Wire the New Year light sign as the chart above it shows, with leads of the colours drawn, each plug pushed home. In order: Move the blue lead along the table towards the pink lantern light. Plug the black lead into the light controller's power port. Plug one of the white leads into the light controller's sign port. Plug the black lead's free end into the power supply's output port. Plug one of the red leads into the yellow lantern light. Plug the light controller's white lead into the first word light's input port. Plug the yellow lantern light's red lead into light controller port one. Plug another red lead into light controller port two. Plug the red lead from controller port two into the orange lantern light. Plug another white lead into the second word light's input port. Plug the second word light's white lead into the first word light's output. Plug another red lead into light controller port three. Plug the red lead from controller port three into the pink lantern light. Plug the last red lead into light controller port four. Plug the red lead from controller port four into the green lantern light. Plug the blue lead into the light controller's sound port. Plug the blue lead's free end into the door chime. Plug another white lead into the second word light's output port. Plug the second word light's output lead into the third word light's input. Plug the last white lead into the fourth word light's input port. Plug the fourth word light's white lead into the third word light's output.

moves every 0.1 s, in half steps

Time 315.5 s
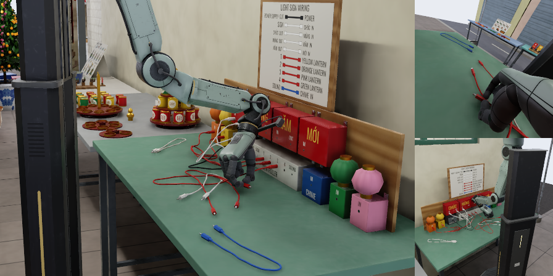C513 R529629649517597482426500433000t521548627i524571630m508554576r487552568e463545658

R500494500
hold
hold
hold
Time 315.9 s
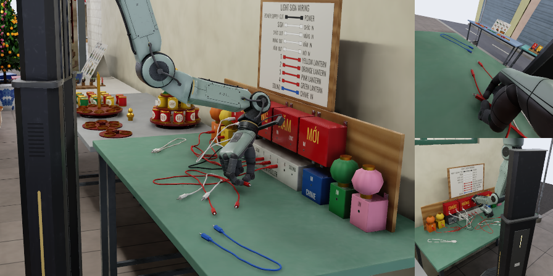C513 R529628649517597482426500433000t521548627i524571630m508554576r487552568e462545658

R513496478500494500500
R526490456502486500500
R533486439504478497500
R538486430503472495500
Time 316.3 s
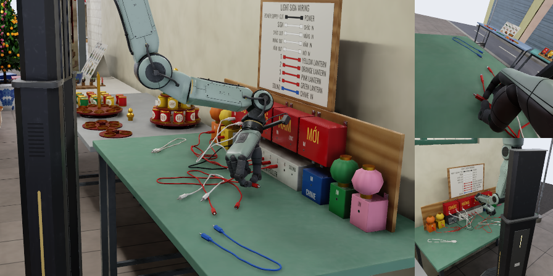C513 R535626639519597487435503424000t521548627i524571630m508554576r487552568e461545655

R538486426503466495500
R538486428503464495500
R539490432504462497500
R539492434506462497500
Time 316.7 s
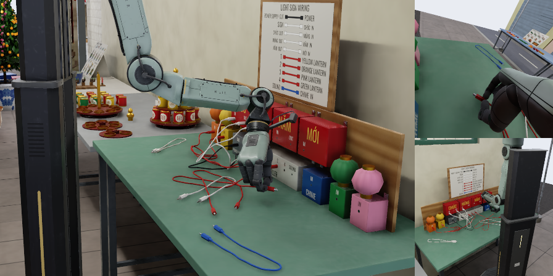C513 R544624624523597497458507409000t521548627i524571630m508554576r487552568e456547651

R537494436505462495500
R537494438505462495500
R538496440504462497500
R540496440504462497500
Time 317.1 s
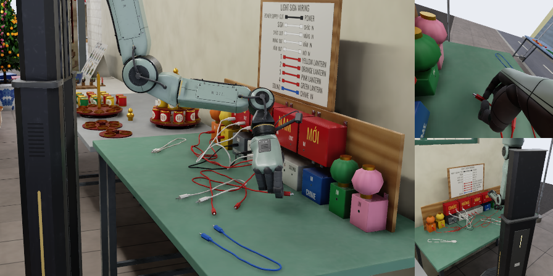C513 R552623611524597509486512402000t521548627i524571630m508554576r487552568e455547647

R542498439506462497500
R543498435506462499500
R545498435506462499500
R551498432506462499500
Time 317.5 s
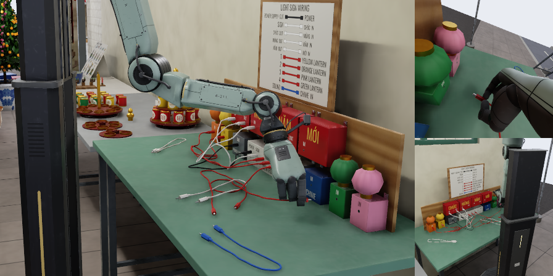C513 R561623598519596520515518403000t521548627i524571630m508554576r487552568e460545642

R555500431504464499500
R557502433504468499500
R558504437504476499500
R558504441502484500500
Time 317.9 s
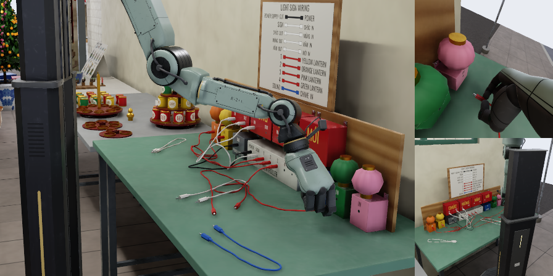C513 R574624584514595528535521409000t521548627i524571630m508554576r487552568e475539631

R551504450500492500500
R541502462
R523500478
hold
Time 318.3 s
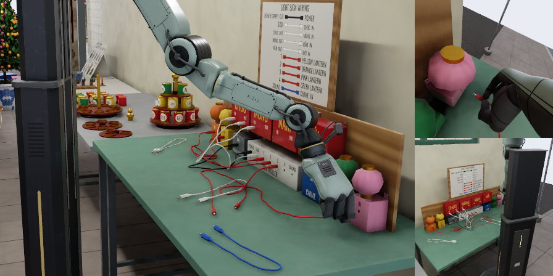C513 R581624577513595528537522410000t521548627i524571630m508554576r487552568e487531623

hold
hold
hold
hold
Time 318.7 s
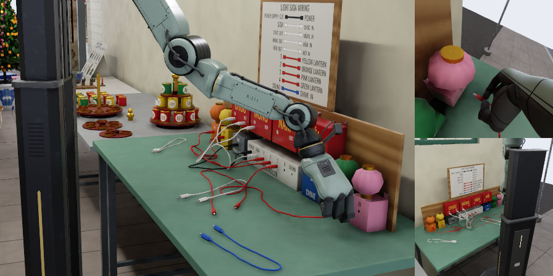C513 R581624577513595528537521410000t521548627i524571630m508554576r487552568e487531623

R515500508498494502500
R527500516499488504500
R531498516497488505500
R526500514496488503500
